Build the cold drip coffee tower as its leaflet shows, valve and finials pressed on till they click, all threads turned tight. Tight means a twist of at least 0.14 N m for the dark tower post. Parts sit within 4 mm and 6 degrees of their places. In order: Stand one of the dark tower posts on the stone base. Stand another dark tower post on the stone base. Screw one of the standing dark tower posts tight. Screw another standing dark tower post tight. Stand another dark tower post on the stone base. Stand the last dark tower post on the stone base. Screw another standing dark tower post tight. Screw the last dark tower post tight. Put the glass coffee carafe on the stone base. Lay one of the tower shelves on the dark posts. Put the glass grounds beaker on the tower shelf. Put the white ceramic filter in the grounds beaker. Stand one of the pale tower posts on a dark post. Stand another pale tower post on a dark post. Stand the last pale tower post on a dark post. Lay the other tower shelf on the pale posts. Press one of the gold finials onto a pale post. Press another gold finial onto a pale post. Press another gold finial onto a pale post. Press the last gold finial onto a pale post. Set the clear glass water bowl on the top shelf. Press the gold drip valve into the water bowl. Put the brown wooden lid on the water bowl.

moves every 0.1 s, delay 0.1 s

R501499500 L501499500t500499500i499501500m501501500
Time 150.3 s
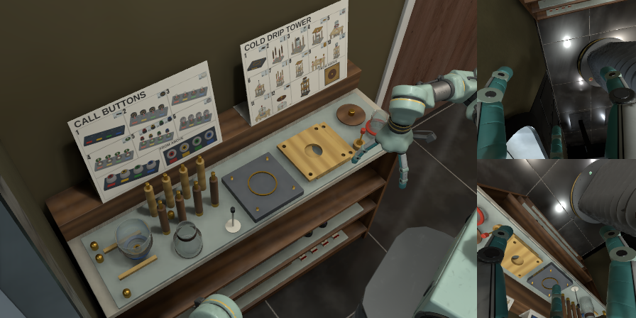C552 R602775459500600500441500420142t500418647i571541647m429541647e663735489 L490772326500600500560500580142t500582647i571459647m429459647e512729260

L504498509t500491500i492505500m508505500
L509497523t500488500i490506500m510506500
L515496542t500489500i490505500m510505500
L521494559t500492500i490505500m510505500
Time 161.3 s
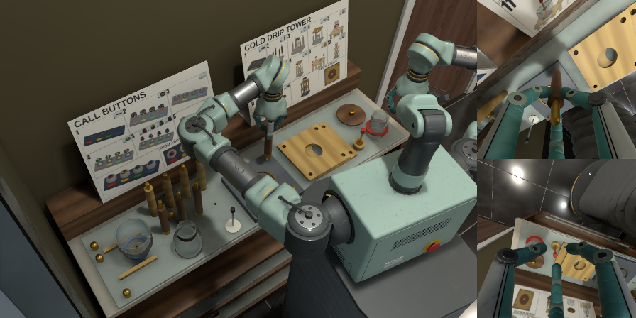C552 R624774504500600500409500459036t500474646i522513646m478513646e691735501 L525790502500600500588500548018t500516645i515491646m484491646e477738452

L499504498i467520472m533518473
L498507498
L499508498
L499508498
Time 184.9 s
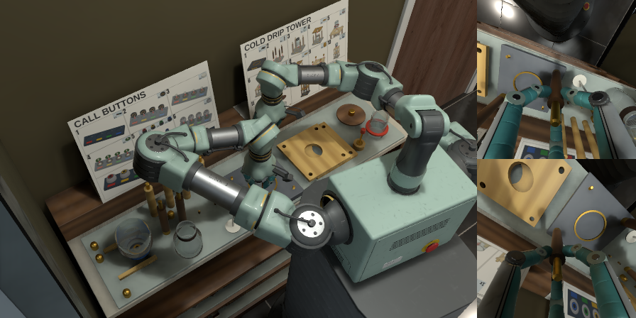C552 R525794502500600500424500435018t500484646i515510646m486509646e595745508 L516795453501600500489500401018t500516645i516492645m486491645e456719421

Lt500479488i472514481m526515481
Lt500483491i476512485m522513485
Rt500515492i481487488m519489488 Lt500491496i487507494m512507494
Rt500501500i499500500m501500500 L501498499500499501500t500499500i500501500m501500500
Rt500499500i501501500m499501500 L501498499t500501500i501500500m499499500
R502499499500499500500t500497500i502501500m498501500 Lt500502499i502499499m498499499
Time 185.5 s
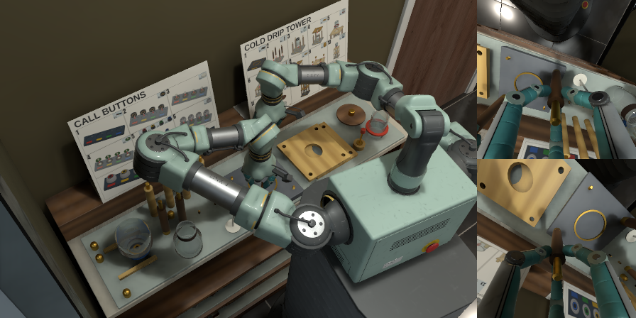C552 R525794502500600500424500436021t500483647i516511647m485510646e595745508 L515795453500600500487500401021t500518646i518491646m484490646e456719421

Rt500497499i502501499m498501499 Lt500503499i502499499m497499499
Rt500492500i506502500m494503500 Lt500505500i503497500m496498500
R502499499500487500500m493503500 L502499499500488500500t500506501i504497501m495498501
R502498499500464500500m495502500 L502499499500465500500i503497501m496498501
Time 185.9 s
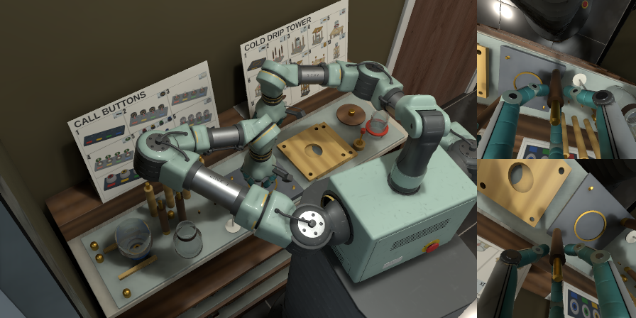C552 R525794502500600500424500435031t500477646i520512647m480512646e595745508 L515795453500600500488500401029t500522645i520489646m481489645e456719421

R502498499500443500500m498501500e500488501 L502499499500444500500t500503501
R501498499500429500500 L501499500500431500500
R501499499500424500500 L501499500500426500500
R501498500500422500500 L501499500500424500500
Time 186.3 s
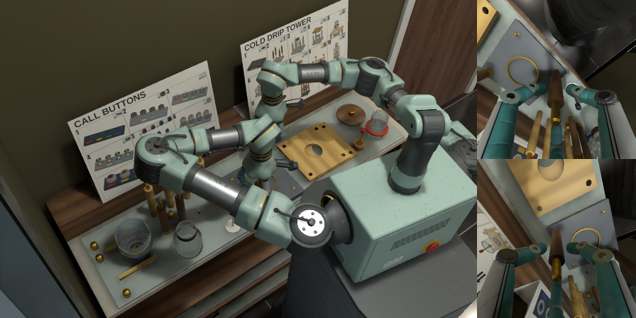C552 R525794502500600500474500404037t500474647i523513647m477513646e595742509 L516795453500600500544500410035t500526646i523487646m478487646e455722421

R502499500500422500500 L501498499500423500500
R502498499500422500500e500485500 L501498499501423500500
R502498499500422500500 L502498499501423500500
R501499499500422500500 L502499499500424500500e499514500
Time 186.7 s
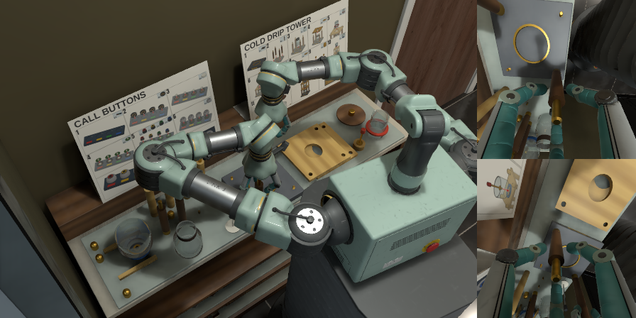C552 R525794502500600500556500417037t500474647i523513647m477513646e595736509 L515795453500600500596500473036t500526646i523487646m478487646e454727421

R501498500499422500500 L502499500500424500500
R501499499499422500500 L501499500500423500500
R501498500500422500500 L501499500500423500500
R501498499500422501500 L501499499500423500500
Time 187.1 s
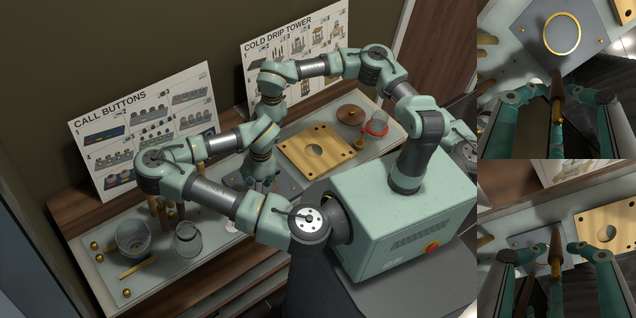C552 R525794502501600500599499488037t500474647i523513647m477513646e595731509 L515795453500600500584500554036t500526646i523487646m478487646e454732421

R502498499500422501500e499491499 L502499499500423500500
R502499499500422500500 L502498499500423500500
R502499500500422500500 L502498499500424500500
R502499500500422500500 L502499500500424500500
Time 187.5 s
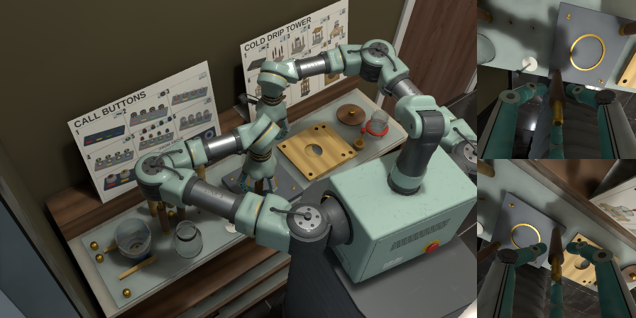C552 R525794502500600500574500567037t500474647i523513647m477513646e595727508 L515795453500600500515500599036t500526646i523487646m478487646e454738421

R501498499500422500500 L501499499500424500500
R501498499500422500500 L501499499500423500500
R501498499500422500500 L501499499500423500500
R501499499500422500500e497496498 L502499500500423500500
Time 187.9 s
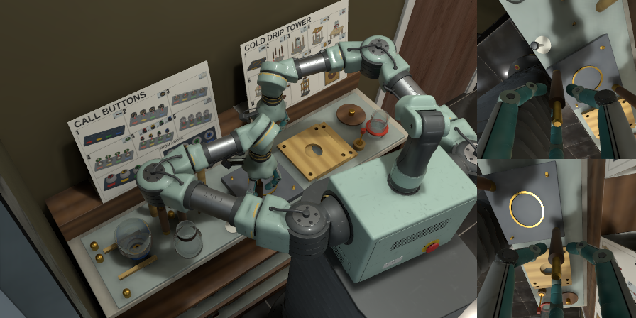C552 R525794502500600500497500600037t500474647i523513647m477513646e595723507 L515795453500600500437500577036t500526646i523487646m478487646e454744421

R502499500500434500500 L502499500500423500500
R502499500500457500500 L502499500500423500500
L501499499500436500500
L501499499500459500500
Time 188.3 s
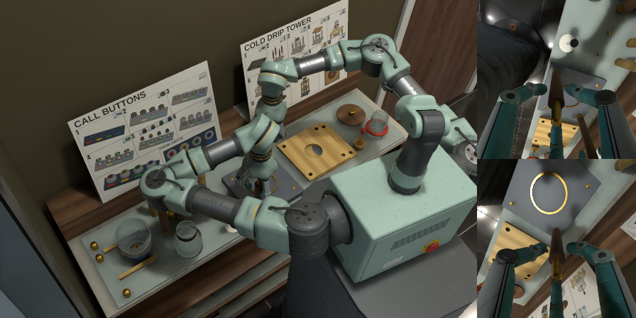C552 R525794502500600500436500577037t500474647i523513647m477513646e595722507 L516795453500600501400500504036t500526646i523487646m478487646e456751422

L501498499500480500500
hold
hold
hold
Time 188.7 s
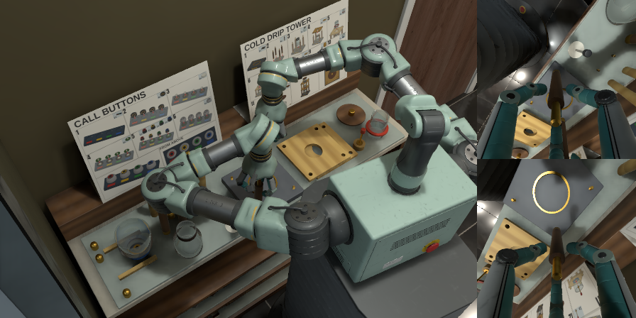C552 R525794502500600500434500575037t500474647i523513647m477513646e595721507 L515795453500600500403500478036t500526646i523487646m478487646e456754422

Rt500504500i496497500m502499501 Lt500496500i497502500m502501500
R501499499500499500500t500512500i489494500m509495501 Lt500488500i490506500m509505500
Rt500512500i489494499m510494500 Lt500488500i490506500m509505501
Rt500505500i494497500m510494500 Lt500495500i495502500m509505500
R502498500500500500500t500499499i499499499 Lt500495498i493504497m506504497
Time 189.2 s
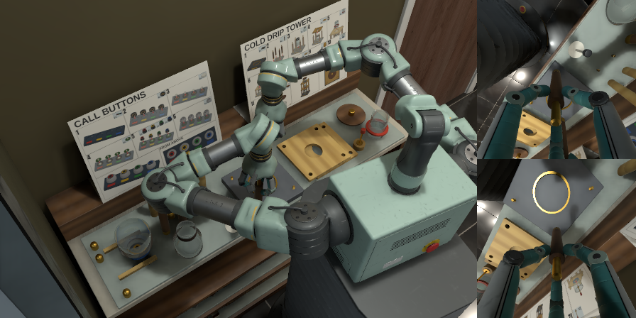C552 R525794502500600500433500574022t500482647i517510648m483510647e595721507 L515795453500600501403500478022t500518647i517491647m483490647e456754422

R502499500500504500500t500512494i485490491m513493492 L502500499500504500500t500484491i480512487m519511487
R502499499500524500500t500521490i475485484m521488485 L502500499500523500500t500477487i472516480m527515480
R501499499500548500500t500521490 L502499499500546500500i473515481
R501498499500566500500i474486484m521488486 L502498499500565500500t500476486i471517479m529516479
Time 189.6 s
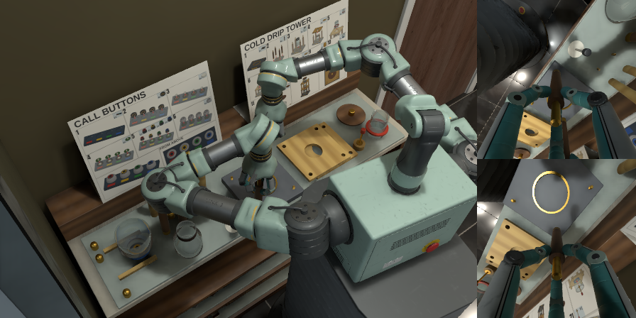C552 R525794502500600500438500578019t500483647i517509647m486508647e595722507 L515795453500600501401500483019t500516646i515491646m484491646e456754422

R501498500500575501500m521487486 L502498499500573501500t500475484i470518476m530517477
R501498500500577501500t500521489i473484482m523486484 L502498499500576501500t500472482i467520473m533518473
R501498500501578500500t500523487i471483479m526485481e501514502 L502498499500576500500m534518473
R501498500501578500500t500525486i469481477m528484479 L502498499500577500500i467520473
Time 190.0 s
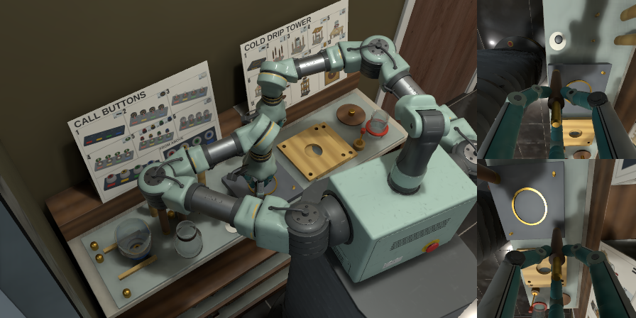C552 R525794502500600499508501600018t500483647i516509647m486508647e595724508 L515795454500600501416500554018t500516646i515491646m484492646e455747421

R501498500501579500500t500526484i468481475m529483477 L502498498500577500500i467520472
R502498501501579500500t500526485 L501498498500577500500
R502498501500579500500i468481476 L501498498500577500500
R502498501500578500500 L501498498500577501500
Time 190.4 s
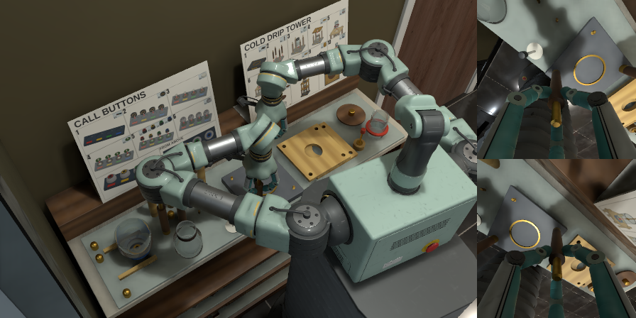C552 R525794502500600500581500559018t500483646i515509647m486508646e595728508 L516795454500600501485499599018t500516646i515491646m484492646e454741421

R502498501500578500500 L501498498500577501500
R502498501501579500500 L501498498500577501500
R503498501501579500500e500516501 L501498498500576501500
R503498501501579500500 L501498498500576500500
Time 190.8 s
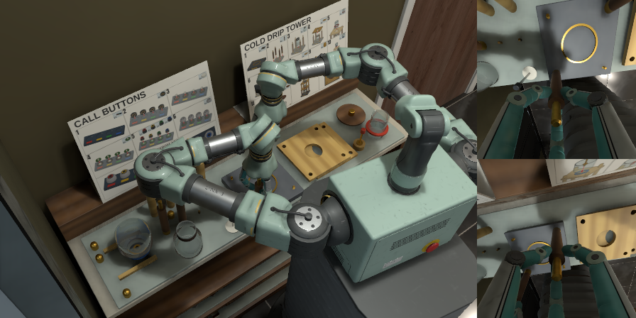C552 R525794502500600499597500477018t500483646i515509647m486508646e595731509 L516795454500600501564499577018t500516646i515491646m484492646e454734421

R503498501500579500500 L500498498500576501500t500472481m535517472
R503498500500579500500i469480476m530484477 L500498498500577501500
R503498500500578500500 L500498498500577501500
R503498500500578499500e498520498 L500498498500577501500
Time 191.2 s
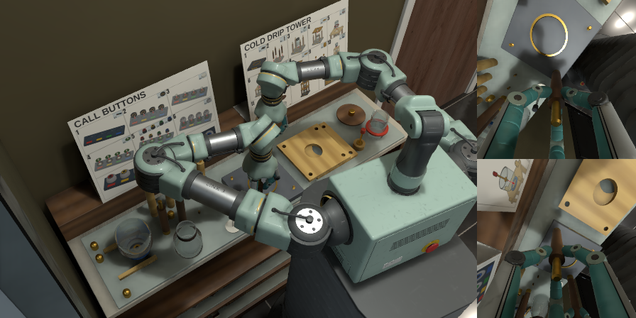C552 R525794502500600500546500411018t500483646i515510647m485508646e596736509 L516795454500600501600500504018t500516646i515492646m485492646e454729421

R503498500500578499500 L500498499500577501500
R503498500500579500500 L500498499500577501500
R503498499500575500500i470479476m531484477 L500498499500577501500
R503498499500555500500 L500498499500576501500
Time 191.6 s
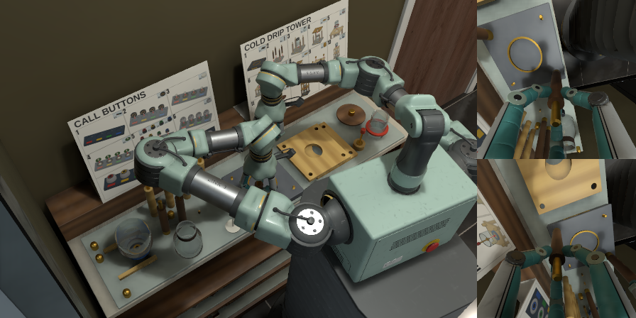C552 R525794502500600500463500407018t500484646i515510647m485508646e595742508 L516795453500600501569500428018t500516646i515492646m485492646e455723421

L500498500500573501500
R503498499500513500500 L501498500500553500500
R503498499500504500500 L501498500500531500500
hold
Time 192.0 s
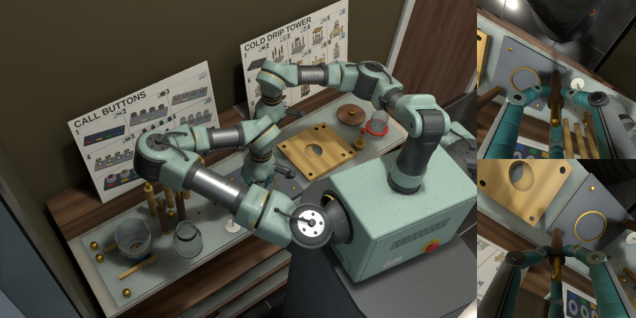C552 R525794502500600500425500434018t500484646i515510647m486508646e595745508 L516796453500600500498500400018t500516646i515492646m485491646e456719421

hold
hold
hold
Rt500513494i484488491m517491491 Lt500485493i481512489m519510489
Rt500501500i499500500m501500500 Lt500500499i499500500m501500500
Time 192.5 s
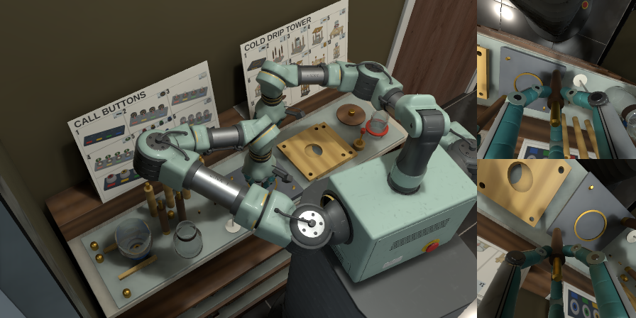C552 R525794502500600500424500435018t500484646i515510647m486508646e595745508 L516796453501600500487500401018t500516646i515492646m485491646e456718421

Rt500499500i501501500m499501500 Lt500501500i501499500m499499500
Rt500497500i502501500m498501500 Lt500502500i502499500m498499500
Rt500496499i503501499m498501499 Lt500503499i502499499m498498499
R501499499500495500500t500492500i506503499m494503499 L501499499500496500500t500506500i505497500m495497500
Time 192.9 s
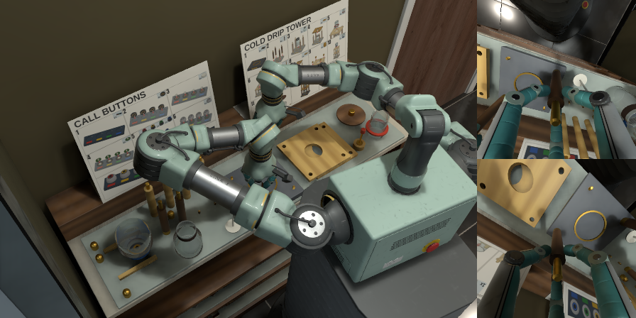C552 R525794502500600500424500435024t500481647i517512647m482510647e595745508 L516795453501600500487500401024t500519646i518490647m483490646e456718421

R501499499500476500500i506502499m493504499 L501499499500476500500t500507500i505497500m495497500
R501499499500453500500i504501500m495503500 L501498499500454500500t500505501m496498501
R501498499500435500500m498501500 L501498499500436500500
R501498500500426500500 L501499499500428500500
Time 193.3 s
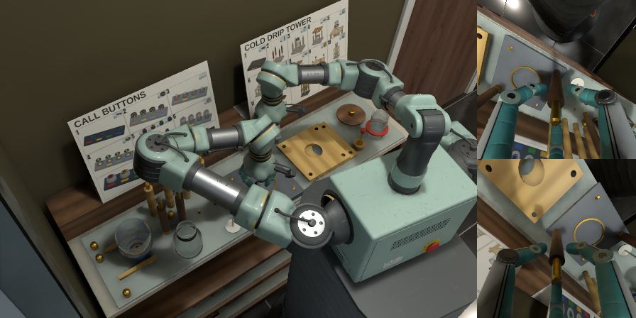C552 R525794502500600500446500416037t500474647i523513647m476514646e595744508 L516795453501600500516500401036t500526646i523488646m478487646e456719421

R501498500500423500500e501485500 L501499499500424500500i500499500
R502499500500422500500 L502499499500423500500
R502499499500422500500 L502499500500423500500
R502498499500422500500 L502499500500424500500
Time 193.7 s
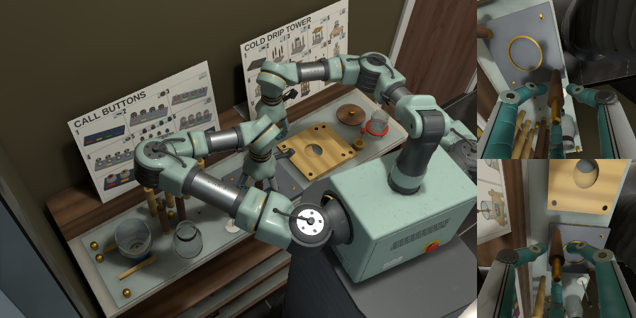C552 R525794502500600500526500404037t500474647i523513647m476514646e595738509 L516795453500600501583500445036t500526647i523487647m477487647e455725421

R501498499499422500500 L501499500500424500500
R501498499499422500500 L501499499500423500500
R501499499500422500500 L501498499500423500500
R502498500500422501500e498489499 L502498499500423500500
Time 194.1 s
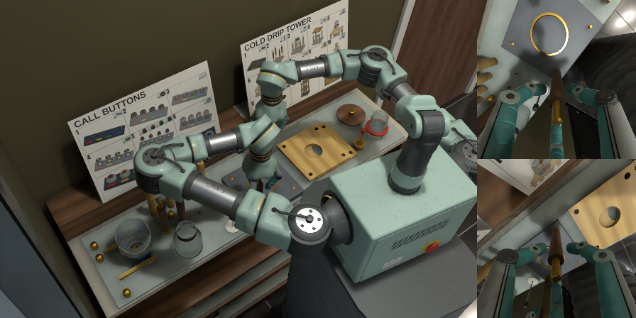C552 R525794502501600500590499457037t500474647i523513647m476514646e595733509 L515795453500600500597500525036t500526647i523487647m477487647e454730421

R502499499500422500500 L502499499500423500500
R502498500500422500500 L502499499500423500500
R502499499500422500500 L502499500500424500500
R501498499499422500500 L501499500500424500500
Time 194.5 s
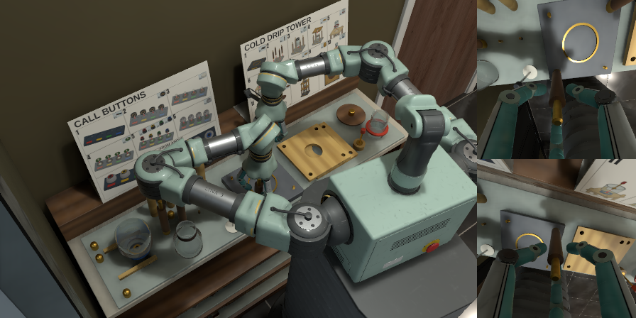C552 R525794502501600500592499540037t500474647i523513647m476514646e595728508 L516795453500600500545500589036t500526647i523487647m477487647e454736421

R501498499499422500500 L501499500500424500500
R501499500500422500500e498494498 L501499499500423500500
R501499500500421501500 L502499499500423500500
R502499500500421500500 L502499499500423500500
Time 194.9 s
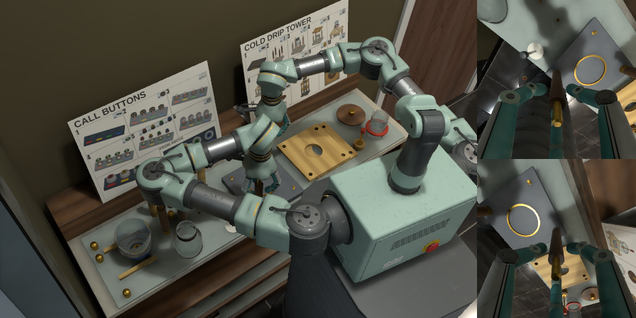C552 R525794502500600500529500596037t500474647i523513647m476514646e595724508 L515795453500600500464500593036t500526647i523487647m477487647e454743421

R502498500500422500500 L502499500500423500500
R502498499500426500500 L501499499500423500500
R501498499500446500500 L501498499500424500500
R501499499500469500500 L501498499500428500500
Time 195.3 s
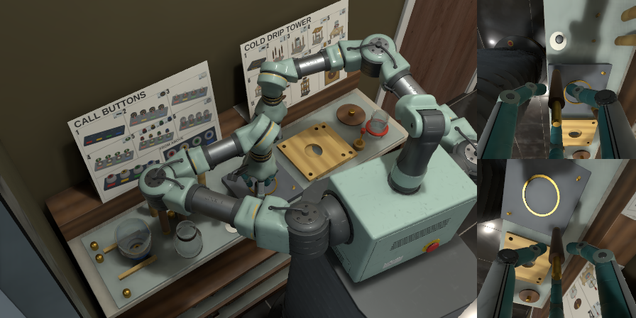C552 R525794502500600500448500586037t500474647i523513647m476514646e595722507 L516795453500600500406500534036t500526647i523487647m477487647e455750421

L502499500500447500500
L502499500
L502499500500488500500
hold
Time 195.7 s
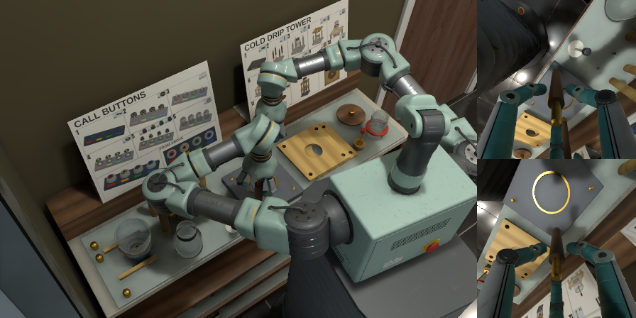C552 R525794502500600500434500575037t500474647i523513647m476514646e594721507 L516795453500600500402500480036t500526647i523487647m477487647e456755422

L501499499500499500500
hold
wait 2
Rt500505500i496498500m503498500 Lt500496500i497502500m504502500
R502498499500499500500t500513500i489494500m510494500 Lt500488500i490506500m510506500
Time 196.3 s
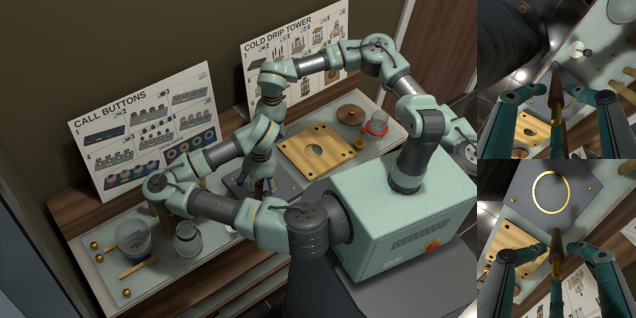C552 R525794502500600500434500575037t500474647i523513647m477514646e594721507 L516795453500600500402500478036t500526647i523487647m478487647e456755422

Ri489494500m510494500 Lt500488500i490506500m510506500
Rt500506500i495497500m509495500 Lt500497499i496502498m504503498
Rt500502499i497498499m501500500 Lt500489493i486508491m516509490
R501499500500504500500t500513493i485490491m513493492 L501499499500503500500t500479487i474515481m528516480
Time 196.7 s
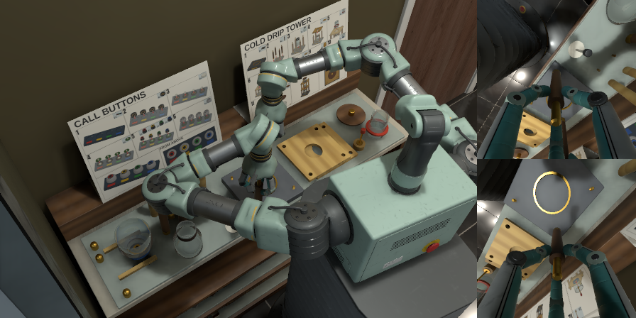C552 R525794502500600500433500574021t500482648i517510648m484509648e594721507 L516795453500600501402500478022t500518647i516490647m483490647e456755422

R501499500500524500500t500521489i475485484m522487485 L501498499500523500500t500473483i468519475m534520473
R501499500500548500500t500521489i475485484 L501497499500546500500t500476486i470517478m531518476
R501498500500566501500t500519490i477487486m519489488e500510502 L502497499500565501500t500482490i477514485m525514483
R502498500500575501500t500521489i475485483m522488486 L502497499500573501500
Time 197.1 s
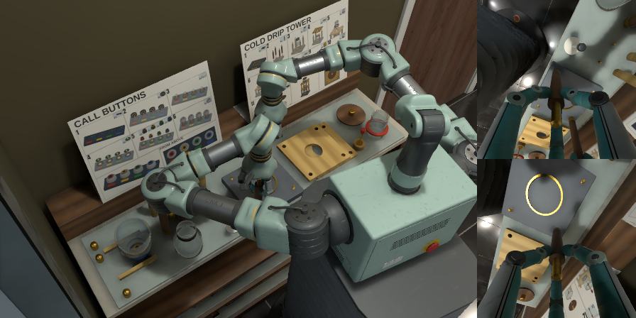C552 R525794502501600500458501591018t500483647i516509647m485508646e594721507 L515796453500600500400500506018t500516645i515491645m484492646e456754421

R502498500501577500500t500523487i472484481m525486483 L502497499500576500500t500479488i474516482m529516480
R502498500501578500500t500524486i471483479m526485482e500513502 L501497499500576500500t500476486i471517479m532517476
R502498500501579500500 L501497499500577500500t500473483i469519475m534519472
R502498501500579500500 L501497499500577500500
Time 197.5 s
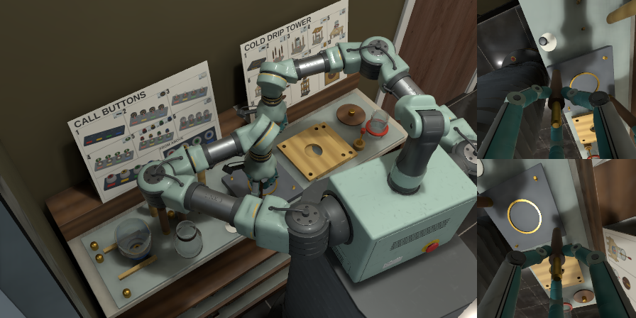C552 R525794502500600500539500592018t500484647i516509647m485508646e595724508 L515796454500600500437500578018t500517645i514491645m484492646e455747421

R502498501500579500500t500524486i471482479m526485481 L501497499500577500500
R502498501500579500500 L501497498500576500500m535518472
R502498501501579500500 L501497498501576500500
R502498501501579500500e499515501 L501497498501576501500
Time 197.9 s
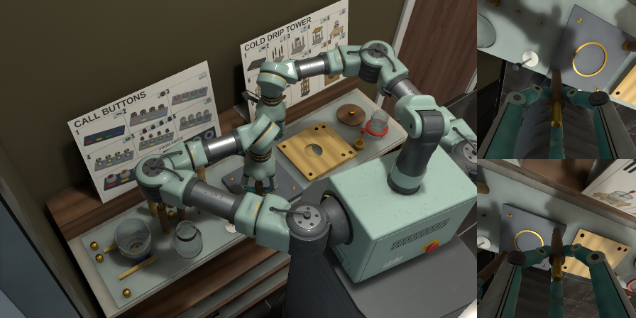C552 R525794502500600499595500531018t500483647i515509647m485508646e595728508 L516796454501600500516500599018t500517645i514492645m484492646e454740421

R503498501501579500500 L501497498501577501500
R503498501500579500500 L501497498500577501500
R503498500500579500500 L501497498500577501500
R503498500500579500500 L501497499500577500500
